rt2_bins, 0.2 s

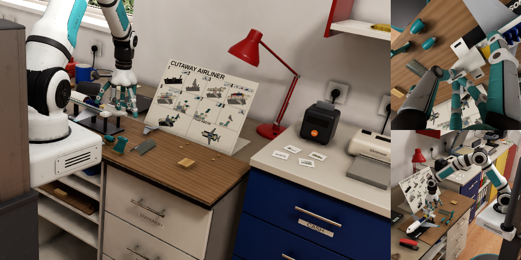R 555 237 127, 0 0 -100, 100 10 0, 6, tips 0 -12 145, 92 -30 144, 5 9 145, -6 9 146, -93 -30 144. Base. Camera -449 -786 661, 77 51 -39, 60 -79 13

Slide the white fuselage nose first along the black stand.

0 128 128 128 128 128 128 255 128 96 158 128 128 128 143 153 154 111 154 156 126 127 127 128 128 128
